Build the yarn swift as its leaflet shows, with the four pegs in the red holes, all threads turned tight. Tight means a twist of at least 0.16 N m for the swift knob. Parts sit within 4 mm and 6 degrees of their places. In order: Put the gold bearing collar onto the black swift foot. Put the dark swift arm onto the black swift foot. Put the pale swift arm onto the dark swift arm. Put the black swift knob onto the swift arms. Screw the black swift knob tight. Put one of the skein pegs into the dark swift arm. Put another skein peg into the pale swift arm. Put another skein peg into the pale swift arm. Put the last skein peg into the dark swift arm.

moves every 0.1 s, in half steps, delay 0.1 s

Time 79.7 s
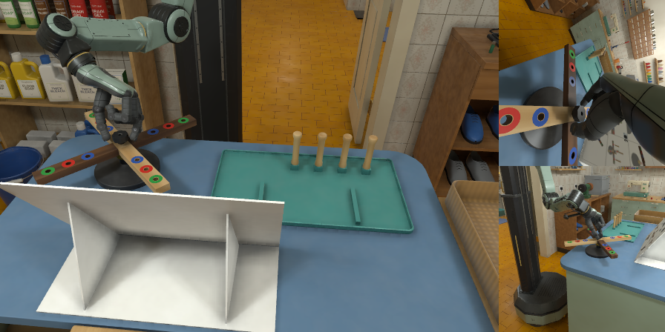C537 R423628452501588453600500502028t520524649i519589650m508553589r487549580e443591541

hold
hold
hold
hold
R500502500
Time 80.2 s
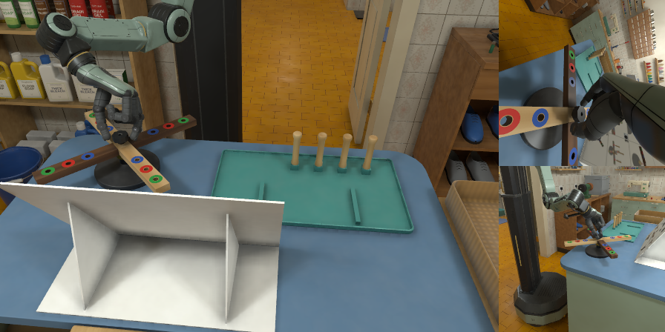C537 R423628452501588453600500502028t520524649i519589650m508553589r487549580e443591541

hold
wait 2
Rt500504500i500496500
Rt500506500i501492500
hold
R500498498500502500500t500505500i501494500
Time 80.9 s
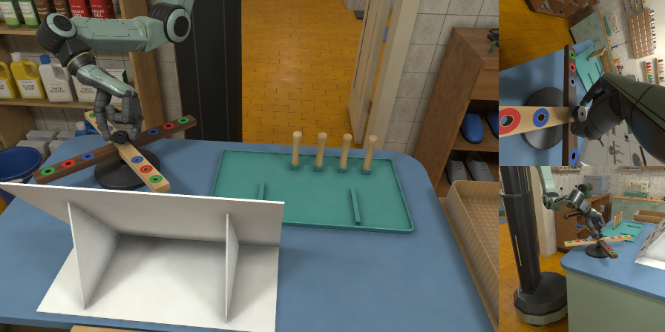C537 R423629452501588453600500502021t520528649i520584650m508553589r487549580e443591541

R502498498500512500500t500500499i500498500
R502500500500526502500t500506498i501492498m500500499r500500499
R506500500500550502500t500513497i501485496m500500496r500500496
R508500498500574500500t501517496i502481495
R506500496502580498500m500500496r500500496
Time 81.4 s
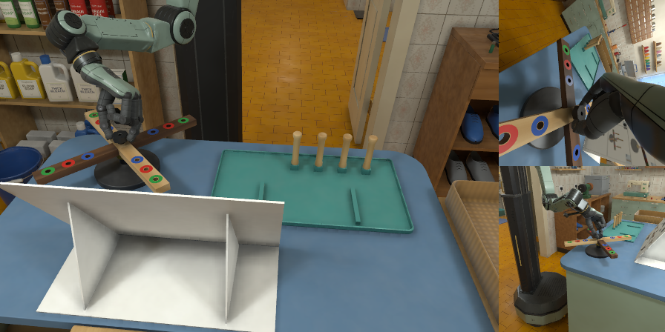C537 R423629452490589455598501479018t520531648i520582650m508553588r487549578e447595547

R504498496504574496500t502517496m500500496r500500497
R504498494504570496500m500500496r500500497
R502498494506566492500m500500496r500500497
R500498494508564486500m500500496r500501497
R498498492508564484500
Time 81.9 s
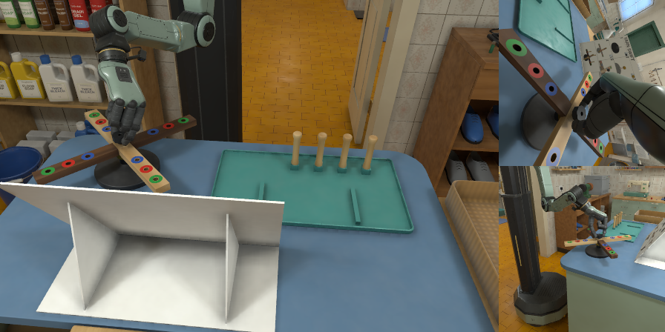C537 R423629451468592476561500421017t519531648i520581650m508553581r487549573e460601557

R496498494506562482500m500500497r500501497
R494498494504564476500
R492498496504566474500m500501498r500501498
R492498498500564472500
R492500500494566470500m500501499r500502499
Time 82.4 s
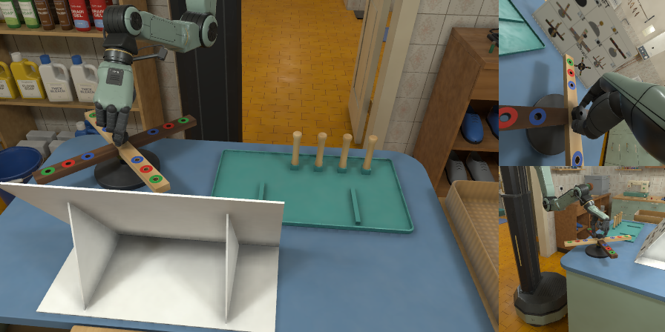C537 R423628451481598499503500400017t520531648i520581650m508553577r487550569e461600555

R492500500492568468500
R492500502488566470500
R494500504484564474500
R496500506482564476500
R496502506480564480500
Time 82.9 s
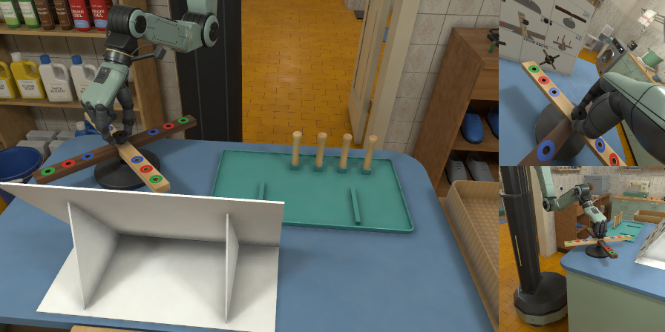C537 R422628451511599491438500422018t520530648i520580650m508554576r487552567e464601558

R498502506480560486500
R500502506480558488500
R500502506482558490500
R502502504484558494500
R504502504484558496500
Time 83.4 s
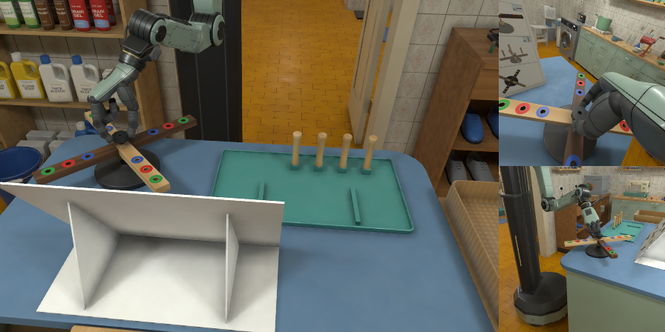C537 R422629452512594467407500463018t519530648i520580650m508554576r487552567e467603563

R504502504486560498500
R504502502490562500500
R506502500494564500500
R506502498496566500500
R506502496498574500500
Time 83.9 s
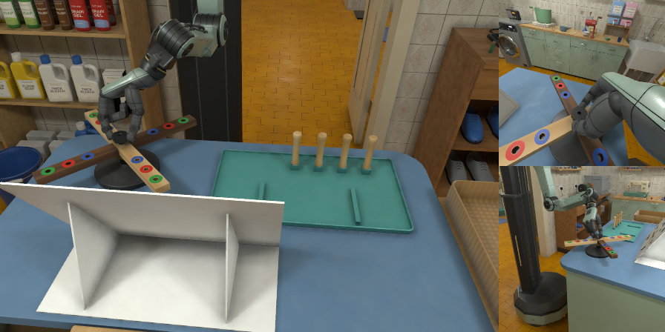C537 R423629452490589455402500521018t519530648i520580650m508554576r487552567e470602558

R506500496500578500500
R504500496502554500500
Rt504518496i502485496
hold
R498500500502500498500
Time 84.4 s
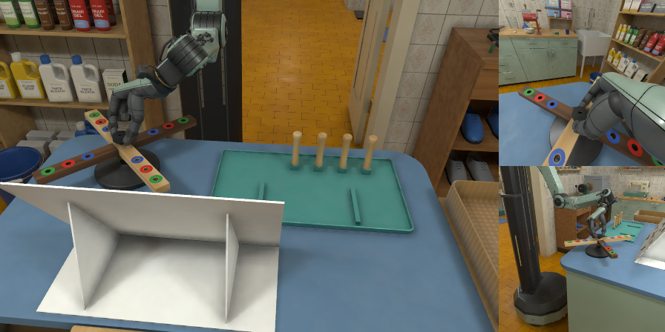C537 R423629452468588464426500567018t518530648i520580650m508554576r487552567e471595539

hold
Rt504516497i502487497
Rt502506499i501494499
Rt500499500i500499500
R498500500500490500500i500501500
